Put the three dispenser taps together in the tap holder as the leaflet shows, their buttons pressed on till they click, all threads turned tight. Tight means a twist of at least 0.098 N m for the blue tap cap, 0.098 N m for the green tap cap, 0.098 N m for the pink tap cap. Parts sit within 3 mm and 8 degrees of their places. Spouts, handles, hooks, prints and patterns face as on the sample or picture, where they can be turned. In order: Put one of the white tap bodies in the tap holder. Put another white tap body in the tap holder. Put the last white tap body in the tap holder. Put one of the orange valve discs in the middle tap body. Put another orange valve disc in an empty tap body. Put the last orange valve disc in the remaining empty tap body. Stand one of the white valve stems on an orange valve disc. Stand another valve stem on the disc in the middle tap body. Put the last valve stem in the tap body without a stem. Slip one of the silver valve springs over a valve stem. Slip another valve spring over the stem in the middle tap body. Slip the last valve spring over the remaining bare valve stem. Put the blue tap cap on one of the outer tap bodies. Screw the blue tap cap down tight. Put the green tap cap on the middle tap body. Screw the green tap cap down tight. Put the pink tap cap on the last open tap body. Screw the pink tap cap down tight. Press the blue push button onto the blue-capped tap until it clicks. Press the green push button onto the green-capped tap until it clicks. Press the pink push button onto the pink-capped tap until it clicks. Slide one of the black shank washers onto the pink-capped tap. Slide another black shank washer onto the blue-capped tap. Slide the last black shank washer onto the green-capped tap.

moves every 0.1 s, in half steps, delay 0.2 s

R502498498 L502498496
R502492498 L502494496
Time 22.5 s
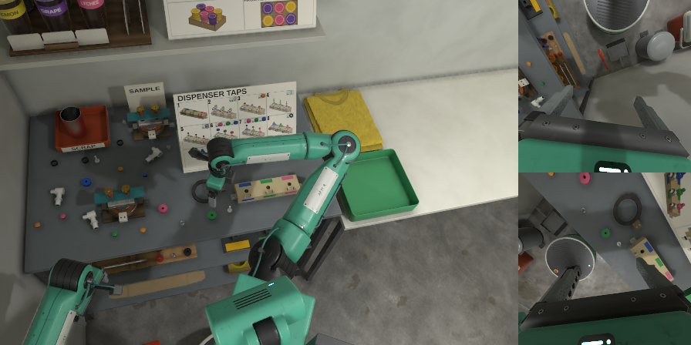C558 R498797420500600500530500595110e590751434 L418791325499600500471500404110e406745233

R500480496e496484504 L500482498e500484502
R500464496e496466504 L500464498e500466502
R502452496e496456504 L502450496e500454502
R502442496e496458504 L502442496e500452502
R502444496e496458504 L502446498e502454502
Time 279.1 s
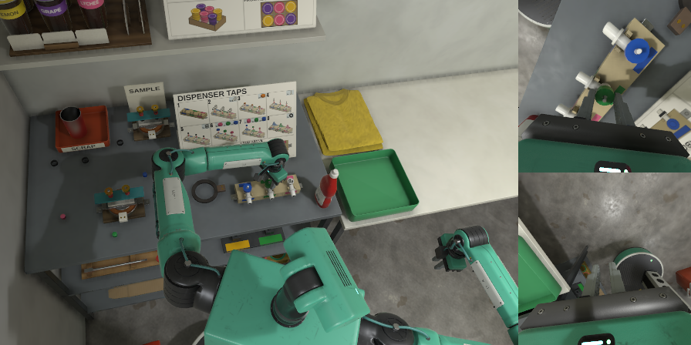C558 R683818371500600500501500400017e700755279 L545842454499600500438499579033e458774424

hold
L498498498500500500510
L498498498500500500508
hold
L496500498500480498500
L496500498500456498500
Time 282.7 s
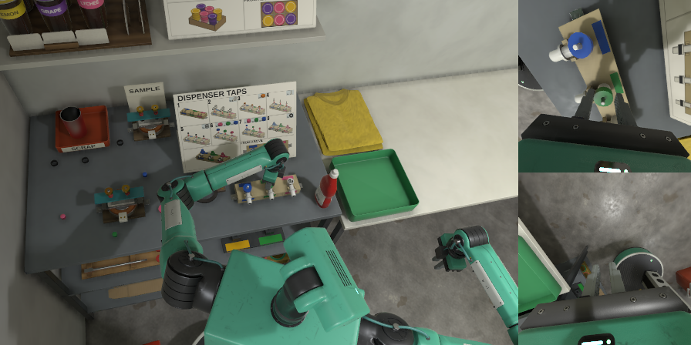C558 R683818371500600500501500400017e700755279 L545842454500600501516500599037e463805412

hold
L496498498500500500497
hold
hold
L498498500500500500495
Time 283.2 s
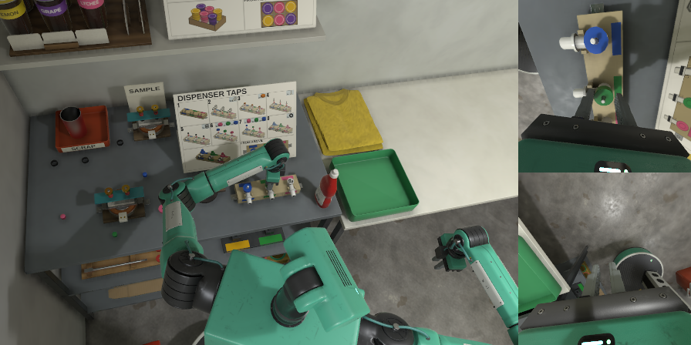C558 R683818371500600500501500400017e700755279 L545842454500600500502500600034e463805412

hold
L498498500500500500495
hold
hold
L498500498500508500500
L498500498500530500500
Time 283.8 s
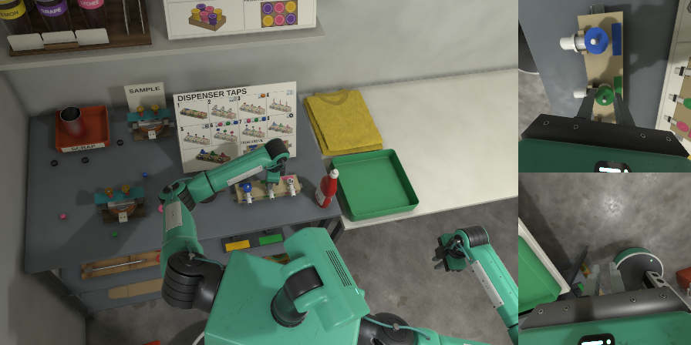C558 R683818371500600500501500400017e700755279 L545842454499600500502500600033e464805412

L498502498500554500500
L498504498500576498500
L498504500500590498500
L496504500500594498500
L498504500502596500500
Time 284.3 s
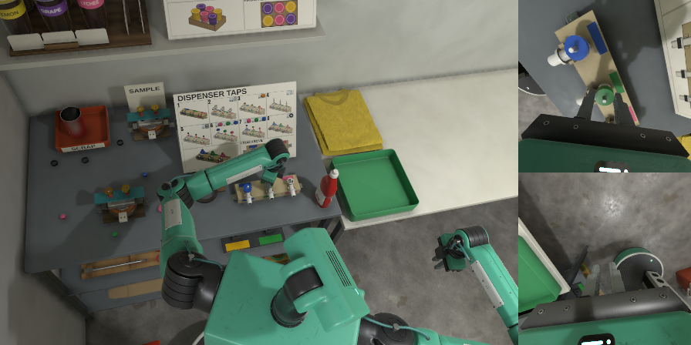C558 R683818371500600500501500400017e700755279 L545842454500600500552500586033e462801414

L498504498502596500500
L498502498500596498500
L498502498500596498500
L498502498500596498500
L498502498500596498500
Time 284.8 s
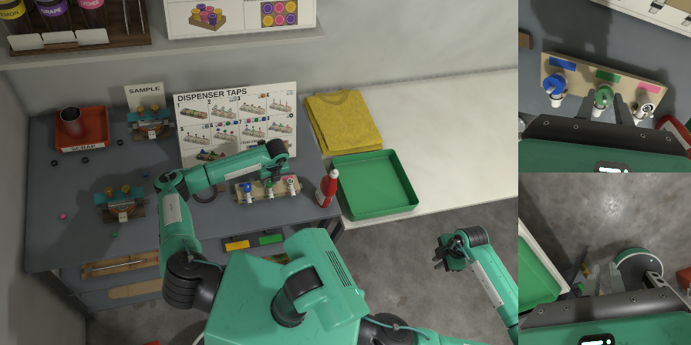C558 R683818371500600500501500400017e700755279 L545842454500600500599500517033e460795417

L498502498500596498500
L498502498500596498500
L498502498500596498500
L498502498500596498500
L498504498500596498500
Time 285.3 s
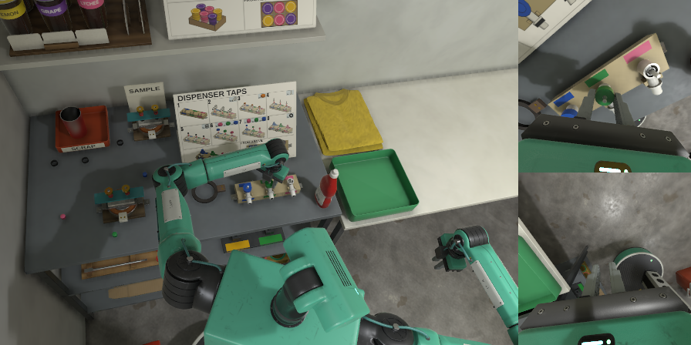C558 R683818371500600500501500400017e700755279 L545842454500600500577500436033e458789419

L498502498500596500500
L498502498500596500500
L498502498500596498500
L498502500498596498500
L498502498498596500500
